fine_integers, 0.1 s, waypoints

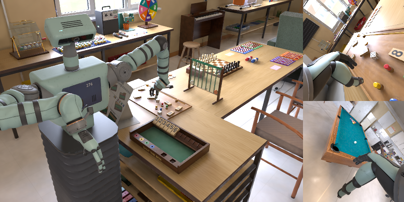R 433 -174 381, 0 0 -100, 100 0 0, 81, tips 13 -10 103, 20 89 104, 5 90 105. L -121 635 95, -11 -5 -99, 96 -25 -10, 36, tips 13 -15 105, 20 -64 105, 6 -64 105. Base. Camera 1020 -470 973, -63 60 -50, 68 73 1
43334,-17360,38138,-22198,-22208,25,8060,1265,-1036,10329,1994,8888,10433,531,8961,10529,-12051,63452,9510,-24536,-19045,1874,3633,1282,-1482,10462,2011,-6368,10537,558,-6382,10542,0,0,0

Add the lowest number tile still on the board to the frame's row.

43251,-17335,38200,-22214,-22199,16,8060,1258,-1031,10331,2002,8893,10430,538,8962,10528,-20577,64593,8510,-26102,-18856,3939,3657,1276,-1426,10462,2008,-6369,10534,555,-6383,10538,-1,-2,0
